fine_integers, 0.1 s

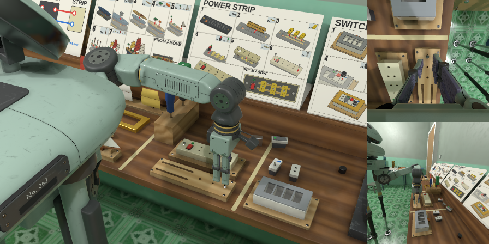R 544 -241 68, 0 0 -100, -100 4 0, 22. Base. Camera -268 -514 795, 75 36 -55, 43 -90 -1
54410,-24141,6765,-21756,22632,-24,2194,0,0,0

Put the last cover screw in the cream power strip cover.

54505,-24171,5365,-21657,22725,-23,2194,1,10,0
